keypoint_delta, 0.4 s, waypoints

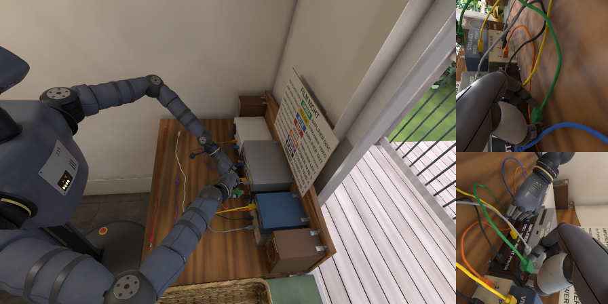R 96 730 462, 64 76 12, -14 -4 99, 7, tips 14 30 124, 15 61 126, 7 45 64, -10 43 57, -22 41 52. L 92 856 632, 62 78 13, -24 4 97, 16, tips 14 -25 125, 15 -69 126, 6 -43 74, -10 -40 66, -22 -39 59. Base. Camera 870, 7 74 67, 100 -9 0

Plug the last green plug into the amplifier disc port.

R501501501499499507501500492t501508498i502491497m500500499r500500499l500500500 L500504501501500494499500503t502498500i500503500m500500500r500499500l501501498 B500500500
